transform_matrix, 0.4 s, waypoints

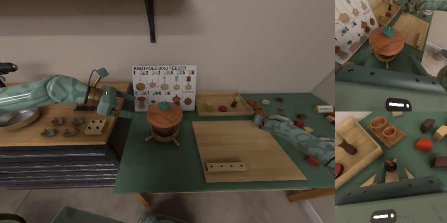R 701 -455 38, 75 -24 -62, -31 -95 1, 29. L 451 206 261, 43 -71 -56, -86 -51 -2, 100. Base. Camera 149 15 554, 71 13 -70, 18 -98 0
right matrix: 0.590 -0.306 0.747 0.701 -0.184 -0.952 -0.244 -0.455 0.786 0.006 -0.618 0.038; gripper: 0.029
left matrix: 0.276 -0.860 0.429 0.451 -0.492 -0.510 -0.706 0.206 0.826 -0.016 -0.564 0.261; gripper: 0.100
base: 0.000 0.000 0.000

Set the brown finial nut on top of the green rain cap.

right matrix: 0.616 0.044 0.786 0.667 0.031 -0.999 0.031 -0.330 0.787 0.005 -0.617 0.134; gripper: 0.000
left matrix: 0.276 -0.860 0.429 0.450 -0.492 -0.510 -0.706 0.206 0.826 -0.017 -0.563 0.261
